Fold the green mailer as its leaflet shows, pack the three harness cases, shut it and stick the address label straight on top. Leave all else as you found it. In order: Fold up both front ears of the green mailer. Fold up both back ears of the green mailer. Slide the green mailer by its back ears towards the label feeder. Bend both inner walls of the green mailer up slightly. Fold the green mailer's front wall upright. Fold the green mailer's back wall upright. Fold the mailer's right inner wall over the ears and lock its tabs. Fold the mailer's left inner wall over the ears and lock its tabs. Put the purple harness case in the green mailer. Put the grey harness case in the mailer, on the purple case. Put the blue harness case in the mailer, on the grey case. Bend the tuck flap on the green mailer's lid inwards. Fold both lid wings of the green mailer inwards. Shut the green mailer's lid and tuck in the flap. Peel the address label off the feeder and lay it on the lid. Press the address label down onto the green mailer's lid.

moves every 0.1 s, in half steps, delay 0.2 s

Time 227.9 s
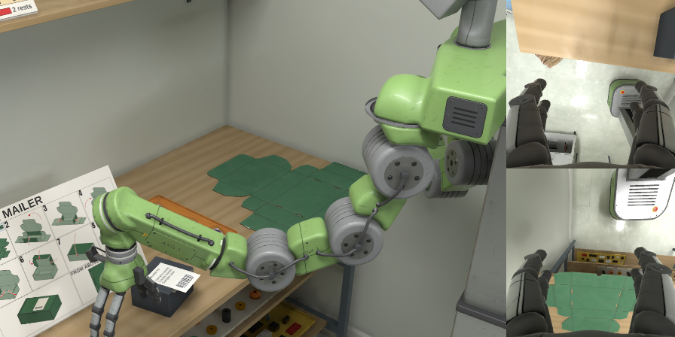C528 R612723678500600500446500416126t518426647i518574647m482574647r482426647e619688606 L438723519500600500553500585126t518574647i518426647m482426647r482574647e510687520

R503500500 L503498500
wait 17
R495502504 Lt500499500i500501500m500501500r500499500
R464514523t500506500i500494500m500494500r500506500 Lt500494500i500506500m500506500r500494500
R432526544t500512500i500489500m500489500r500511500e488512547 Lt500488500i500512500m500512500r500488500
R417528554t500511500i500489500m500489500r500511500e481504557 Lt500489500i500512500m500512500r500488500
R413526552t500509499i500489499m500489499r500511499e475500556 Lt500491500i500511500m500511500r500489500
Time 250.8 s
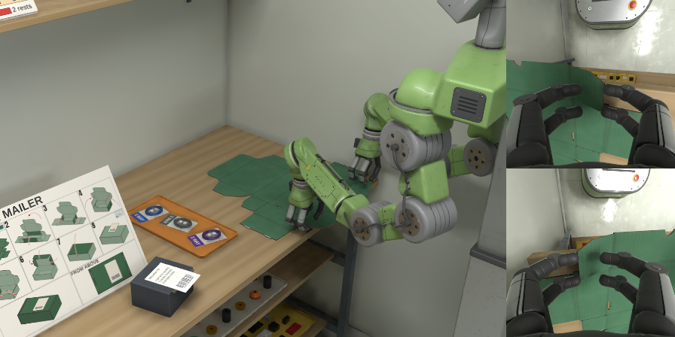C528 R594757728488598486438482423026t518477631i518519630m482519630r482478631e639710671 L544758666515597518439523424025t518523631i518482630m482482630r482523631e577711591

R483482477493500505500t500503500 L518482519t500497500
R483486477 L518486519
R485490478t500503501i500499499m500499499r500504500 L518490519t500497501i500501500m500501500r500497500
R485494478t500502501 L516492518t500499501
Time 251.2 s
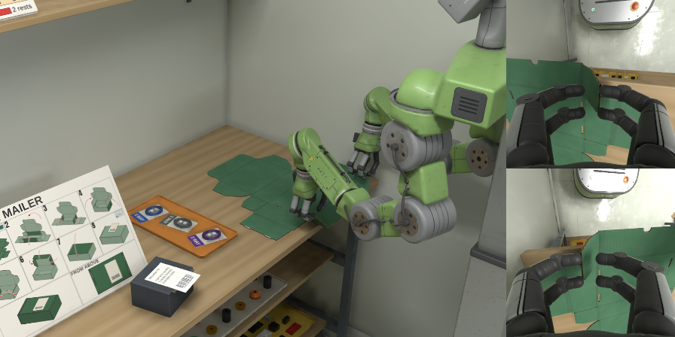C528 R591752724485597483439477424017t518482628i518515629m482515629r482482628e639707671 L547752670515597519439524424017t518518628i518485628m482485628r482518628e576709593

R482496475t500500501i500501500m500501500r500501501 L519496520i500499501m500499501r500500502
R479500473t500498502i500503501m500503501r500498502 L522500526t500502502i500498501m500498501
R477504468t500497503 L524504527i500497501m500497501r500502502
R477512468t500496503i500503502m500503502r500497503 L522512526t500503503r500503503
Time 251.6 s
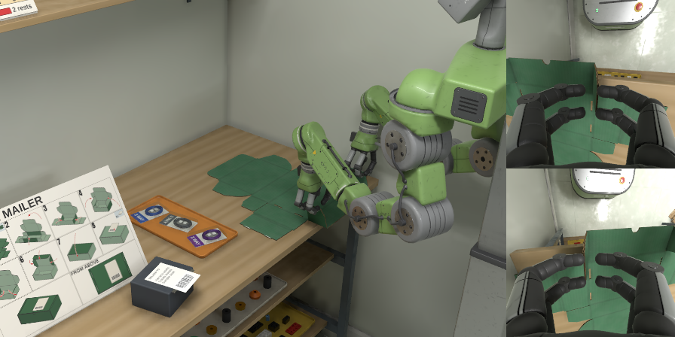C528 R587749720485597482439477424013t518485627i518514628m482514628r482485627e638705669 L551750674515597519439524424014t518515627i518485629m482485629r482515627e576707596

R477522468i500502501m500502501r500496503 L524522527t500504503i500498501m500498501
R477530468m500502501 L524532527m500498501
R476538470t500496503i500502501m500502501r500494504 L523538529t500504503i500498501m500497501r500505503
R476532473i500502501m500502501r500496502 L522532526t500502501i500498501r500504502
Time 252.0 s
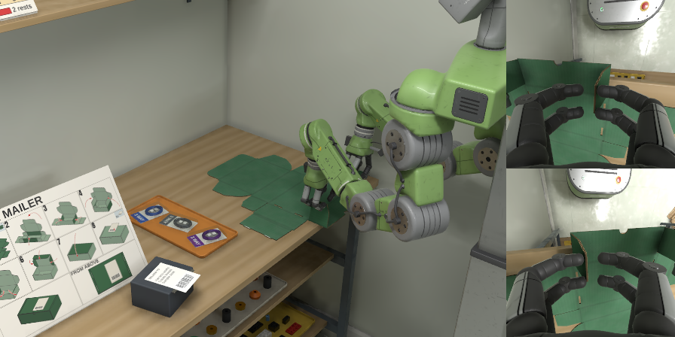C528 R583752713485597482439477424019t518483629i518518630m482517630r482484629e638706666 L556752680515597518439524424019t518517629i518483630m482483630r482516629e577707600

R485530475 L519530518
R491528481 L515528511r500503501
R494528486 L510528507
R495524493 L504524504
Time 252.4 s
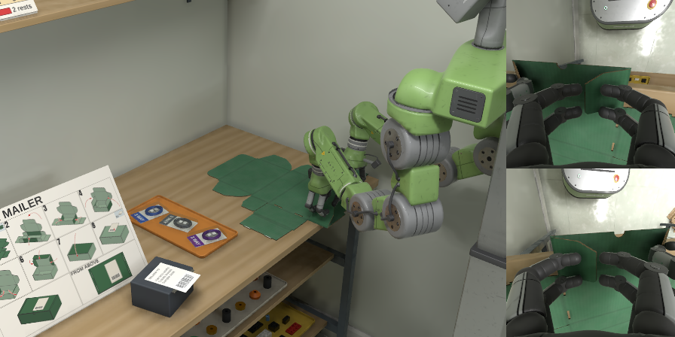C528 R578759709485597482439476424023t518480631i518519631m482519631r482480631e639710664 L560759686515597518439524424023t518520631i518481631m482480630r482520631e577709603

hold
R500496497 L501496499i500499500
R504474501500500500500i500501500m500502500 L497474494
R510454509 L491454486r500500501
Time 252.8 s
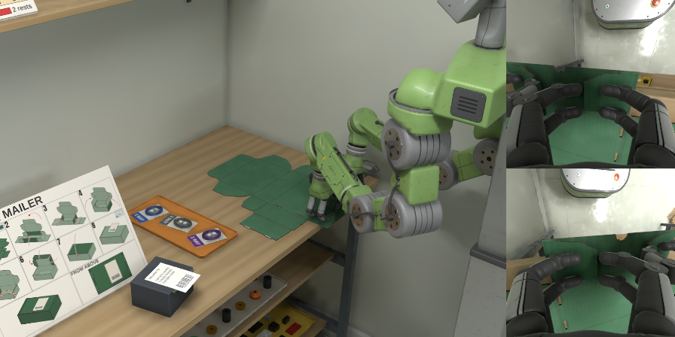C528 R577763708485597481439476424023t518480631i518519631m482519631r482479631e639712663 L561763687515597519439524425023t518520631i518481631m482481630r482521631e578710603

R521442525m500501500 L480442471
R531438537r500501500 L470440459r500499500
R537452542 L464450454
R535468548 L461468454r500499499
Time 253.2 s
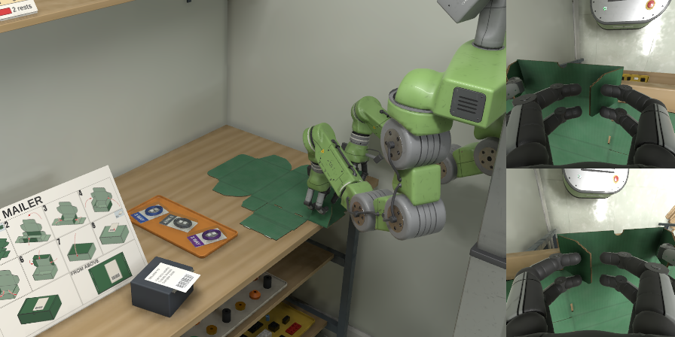C528 R581753712484597481439476425024t518480631i518520631m482520631r482479631e639708664 L558753683515597519439525425024t518520631i518480631m482480630r482521631e577708601

R513478566501500499500 L438478470
R487482586503500497500 L412480493e460486526
R462492592505500494500 L400492517
R445504588508500494500 L400504533
